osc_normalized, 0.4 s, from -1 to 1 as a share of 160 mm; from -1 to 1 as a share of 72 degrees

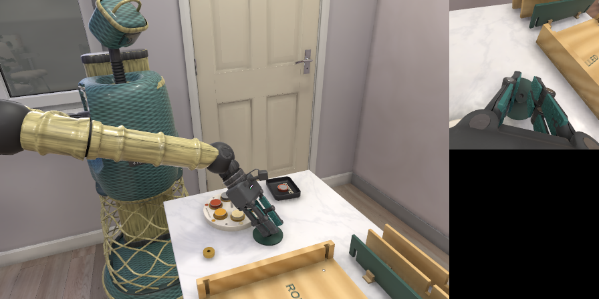R 667 310 37, 49 42 -76, 66 -75 1, 23. Camera 1235 9 574, -86 28 -43, 33 94 -6

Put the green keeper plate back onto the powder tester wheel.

[-0.010, -0.005, 0.200, 0.000, 0.000, 0.000, 0.78]
